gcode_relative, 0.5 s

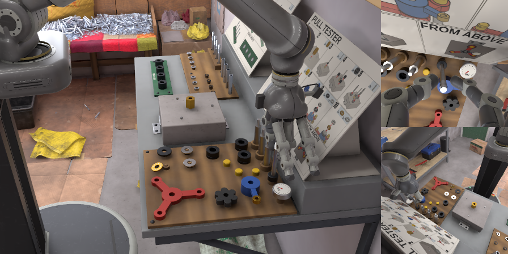R 638 -386 115, -1 -5 -100, 0 -100 5, 20, tips 0 -23 176, 30 125 157, 0 21 178, -30 125 157. Camera 220 -1124 716, 22 81 -55, 97 -26 0

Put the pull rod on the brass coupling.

G91 G1 X-0.3 Y0.2 Z-6.2 A0.0 B0.0 C0.0 S0.0
M100 (thumb) 0.0 7.1 0.0
M100 (middle) 0.0 -8.0 0.0
